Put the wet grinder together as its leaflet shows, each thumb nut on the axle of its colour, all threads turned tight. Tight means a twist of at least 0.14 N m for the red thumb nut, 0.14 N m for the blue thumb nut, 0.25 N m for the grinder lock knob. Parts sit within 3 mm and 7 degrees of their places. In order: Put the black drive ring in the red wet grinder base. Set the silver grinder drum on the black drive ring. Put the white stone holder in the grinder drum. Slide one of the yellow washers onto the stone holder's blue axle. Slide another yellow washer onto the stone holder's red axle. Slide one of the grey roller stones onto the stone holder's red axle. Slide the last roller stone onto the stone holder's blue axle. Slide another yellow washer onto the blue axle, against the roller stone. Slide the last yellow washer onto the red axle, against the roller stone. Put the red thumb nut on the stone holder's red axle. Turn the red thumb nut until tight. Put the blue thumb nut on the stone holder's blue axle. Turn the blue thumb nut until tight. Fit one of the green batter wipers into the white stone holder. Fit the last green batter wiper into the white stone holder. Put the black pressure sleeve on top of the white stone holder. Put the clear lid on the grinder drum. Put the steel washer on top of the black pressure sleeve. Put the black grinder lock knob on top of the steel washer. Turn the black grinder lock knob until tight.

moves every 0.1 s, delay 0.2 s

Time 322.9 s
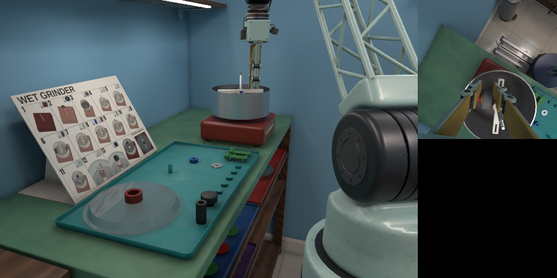C518 R550548584499600500500500400036e561421475

R504500493499512500500
R503500493499511500500
R503500495500510500500
R502500495500509500500
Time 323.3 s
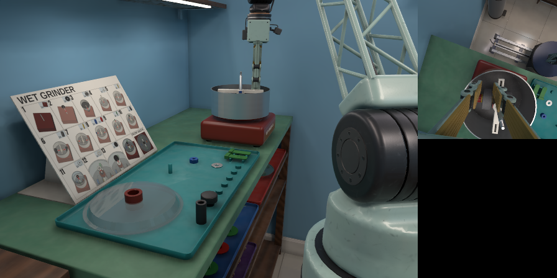C518 R551548581499600500482500402036e562419472

R502499495500508500500
R501500495499508499500
R501499496499506499500
R500496502500499500500
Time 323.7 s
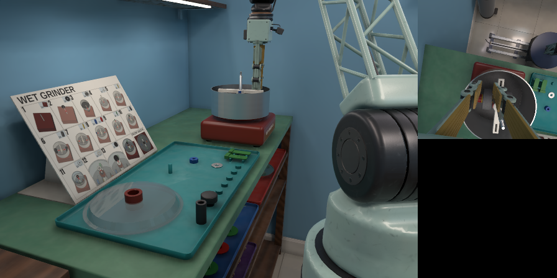C518 R552548579499600501469500405036e563417471

R498493507500491500500
R494492512500481500500
R490494514499472500500
R488494515500467500500
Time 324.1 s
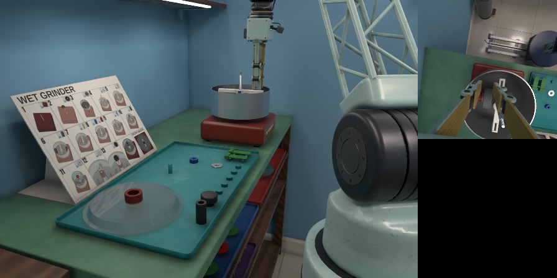C518 R552547580499600501469500405036e563417470

R487493516500467500500
R488495514501468500500
R490499512501470500500
R492504508502470499500
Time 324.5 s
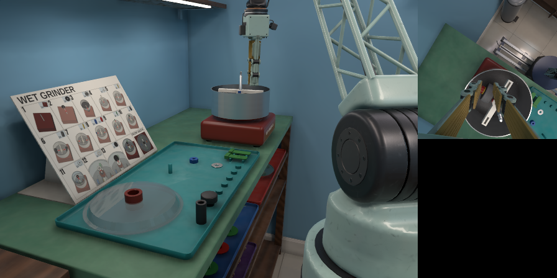C518 R548543586500600500512500401036e560421475

R494509506503469499500
R495514504503468498500
R496513504503467498500
R495513504503468498500
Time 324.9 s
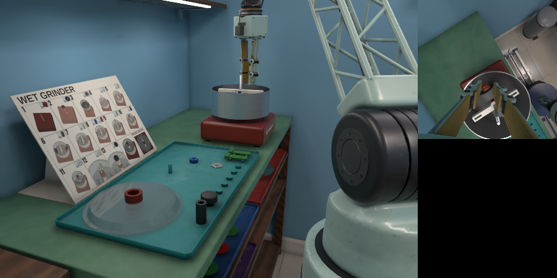C518 R544545590501600501554500416036e558423477

R496513504503470498500
R496510503503476498500
R497507502502483498500
R499503501502492499500
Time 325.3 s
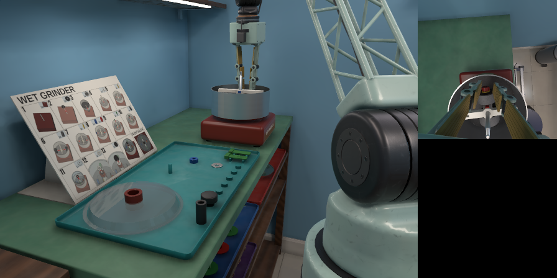C518 R543550591502600505586501448036e556424478

hold
hold
R500500500500500500500
hold
